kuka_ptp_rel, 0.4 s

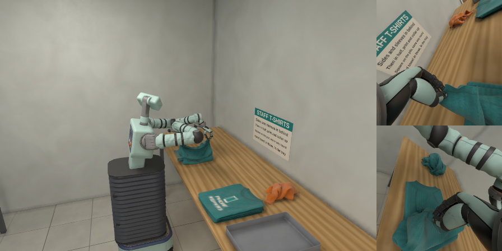R joints 99 41 -70 129 88 -86 91, 373 50 175, 0 0 -100, 67 74 0, 0, tips 13 37 102, 18 47 105, 4 46 104. L joints 79 39 -43 88 88 -92 50, 609 53 177, 0 0 -100, -82 57 0, 0, tips 15 -34 102, 18 -47 105, 3 -46 104. Torso joints 196. Base. Camera -139 -1846 960, 27 91 -31, 96 -29 -1

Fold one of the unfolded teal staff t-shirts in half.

R: PTP_REL {A1 -4.52, A2 -11.50, A3 -3.66, A4 -8.58, A5 -9.00, A6 0.69, A7 -1.36}
L: PTP_REL {A1 -8.95, A2 5.09, A3 1.94, A4 3.37, A5 -2.78, A6 5.86, A7 -6.92}
L: GRIP(0.0)
